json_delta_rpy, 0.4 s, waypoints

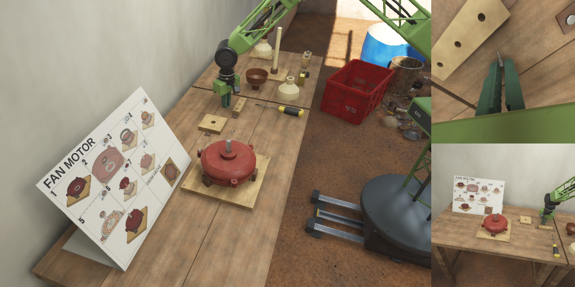R 945 -218 -3, 0 0 -100, 80 60 0, 8. Base. Camera 1091 866 728, -7 -76 -65, -100 10 0

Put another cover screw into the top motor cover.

{"arm": {"position": {"x": -1.6, "y": 21.9, "z": 56.0}, "rotation": {"roll": 7.9, "pitch": 0.6, "yaw": -19.1}, "grip": 0.00}, "base": {"forward": -0.1, "left": 0.0, "turn_left": 0.0}}
